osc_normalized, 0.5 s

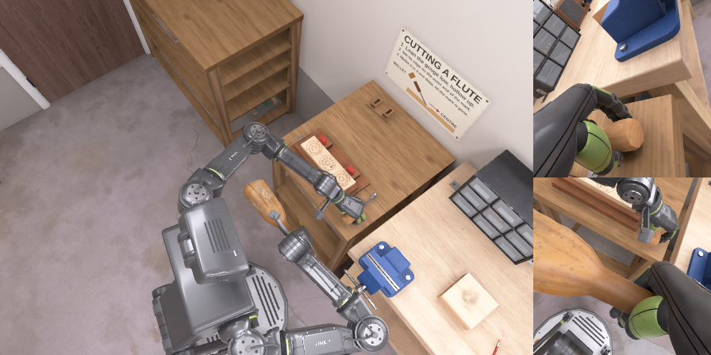R 270 47 1036, -38 16 -91, 91 26 -33, 0, tips 13 49 119, 20 42 122, 6 35 118, -11 44 118, -27 46 108. L 550 77 871, 13 -5 -99, -66 74 -12, 28, tips -5 -27 121, 25 -66 125, 8 -72 127, -10 -43 56, -22 -41 51. Base. Camera 107 -254 2278, 14 39 -91, 93 -37 -2

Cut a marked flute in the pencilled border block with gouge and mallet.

[0.000, 0.000, 0.000, 0.000, 0.000, 0.000, 1.00, 0.000, 0.000, 0.000, 0.000, 0.000, 0.000, 0.000, 0.000, 0.000, 0.000, 0.000, 0.000, 0.000, 0.000, 0.000, 0.000, 0.000, 0.000, 0.000, 0.000, 0.000, 0.26, -0.063, 0.165, 0.030, 0.012, -0.072, 0.012, 0.010, -0.116, 0.031, 0.000, 0.000, 0.000, 0.000, 0.000, 0.000, 0.000, 0.000, 0.000]
